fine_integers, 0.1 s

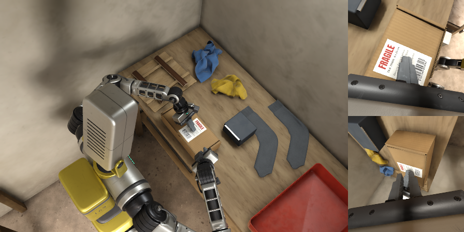R 413 -94 162, 48 56 -67, -81 0 -58, 13. L 471 47 90, 10 -57 -82, -98 -17 0, 0. Base. Camera -23 -423 1493, 29 36 -88, 80 -60 1
41350,-9358,16210,-17800,14648,-226,1318,47083,4673,8965,20441,-17181,6544,0,0,0,0

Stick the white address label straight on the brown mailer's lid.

41366,-9329,16105,-17805,14668,-219,1318,46694,4732,9320,20476,-17193,6424,30,13,-3,0
